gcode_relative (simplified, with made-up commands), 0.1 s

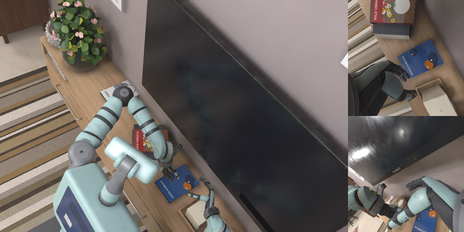R 504 -92 861, -29 95 -9, 95 28 -13, 81, tips 13 -10 103, 18 89 104, 3 90 105. L 501 26 738, 27 -74 -62, 21 -58 79, 33, tips 12 -16 104, 17 -62 105, 4 -61 105. Camera -53 -442 2176, 42 42 -80, 81 -58 12

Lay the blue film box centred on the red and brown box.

T2 G91 G1 X3.0 Y-0.1 Z-6.0 A0.0 B0.0 C0.0 S32.5
